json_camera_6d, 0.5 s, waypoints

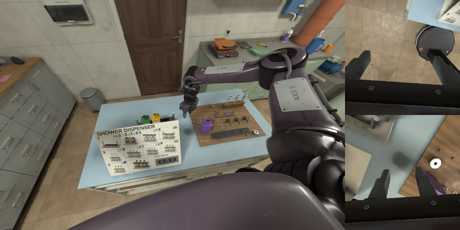R 96 -6 742, 0 61 79, 74 -53 41, 44. L -543 152 256, 0 62 79, 95 -24 18, 110. Base. Head -17 52. Camera 754, 0 -61 -79
{"right": {"position": [0.096, -0.006, 0.742], "rotation": [-0.673, -0.586, 0.451, 0.739, -0.534, 0.410], "gripper": 0.044}, "left": {"position": [-0.543, 0.152, 0.256], "rotation": [-0.299, -0.752, 0.587, 0.954, -0.236, 0.184], "gripper": 0.110}, "base": [0.000, 0.000, 0.000], "head": [-0.304, 0.906]}

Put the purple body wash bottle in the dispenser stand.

{"right": {"position": [0.215, 0.017, 0.728], "rotation": [-0.995, -0.083, 0.061, 0.103, -0.784, 0.612], "gripper": 0.044}, "left": {"position": [-0.544, 0.153, 0.257], "rotation": [-0.299, -0.752, 0.587, 0.954, -0.236, 0.183], "gripper": 0.110}, "base": [0.000, 0.000, 0.000], "head": [-0.301, 0.906]}
